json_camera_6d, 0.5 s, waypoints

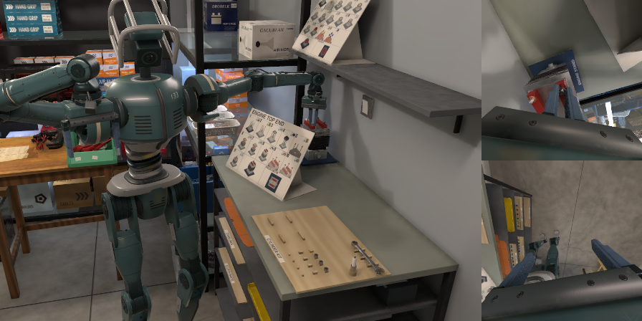R -384 -34 1138, -1 92 40, -82 22 -53, 110. L 340 -180 2049, -1 92 38, -95 -13 28, 12. Base. Camera 842, 1 -92 -40
{"right": {"position": [-0.384, -0.034, 1.138], "rotation": [0.578, 0.330, -0.746, -0.816, 0.219, -0.535], "gripper": 0.110}, "left": {"position": [0.340, -0.180, 2.049], "rotation": [-0.306, 0.364, -0.880, -0.952, -0.125, 0.279], "gripper": 0.012}, "base": [0.000, 0.000, 0.000]}

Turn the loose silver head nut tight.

{"right": {"position": [-0.384, -0.033, 1.138], "rotation": [0.578, 0.330, -0.746, -0.816, 0.220, -0.535], "gripper": 0.110}, "left": {"position": [0.340, -0.179, 2.048], "rotation": [-0.744, 0.251, -0.619, -0.668, -0.292, 0.684], "gripper": 0.027}, "base": [0.000, 0.000, 0.000]}
